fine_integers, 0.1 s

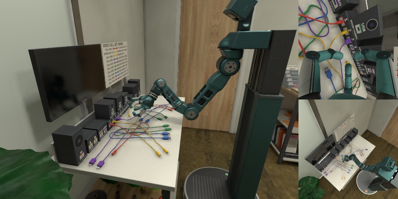R 624 84 97, 83 1 -56, 35 -78 51, 29, tips 0 -23 137, 19 11 136, -20 11 136. Base. Camera 297 1013 535, 21 -91 -35, -98 -22 -1
62375,8354,9688,23873,8426,12815,2894,0,-2288,13666,1946,1123,13617,-1988,1148,13645,0,0,0

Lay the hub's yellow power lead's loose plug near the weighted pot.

61755,7682,10065,21381,9680,13664,2902,0,-2295,13636,1963,1118,13611,-1959,1158,13586,5,0,-1
